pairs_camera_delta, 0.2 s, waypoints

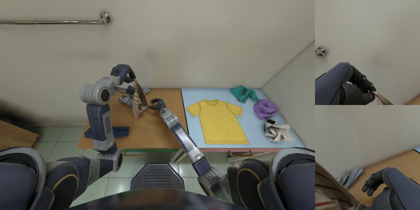R -44 -4 731, -77 1 64, 42 -74 52, 24, tips 15 27 124, 24 67 125, 7 66 125, -10 40 66, -22 39 59. L -129 -138 540, 20 3 98, -11 99 -1, 0, tips 17 -41 125, 24 -50 126, 6 -44 124, -10 -43 56, -22 -42 51. Base. Head 0 54. Camera 1447, 0 -58 -81

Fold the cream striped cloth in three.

R: position x=-10 y=-2 z=+6 grip=-1 thumb thumb_x=+0 thumb_y=+0 thumb_z=+0 index index_x=+0 index_y=+1 index_z=+0 middle middle_x=+0 middle_y=-1 middle_z=+0 ring ring_x=+0 ring_y=+0 ring_z=+0 little little_x=+0 little_y=+0 little_z=-1 | L: thumb thumb_x=-1 thumb_y=-11 thumb_z=-5 index index_x=-2 index_y=+7 index_z=-2 middle middle_x=+0 middle_y=+2 middle_z=-1 ring ring_x=+0 ring_y=+0 ring_z=+0 little little_x=+1 little_y=+1 little_z=+1 | base forward=+0 left=+0 turn_left=+0.0 | head pan=-0.1 tilt=+0.0
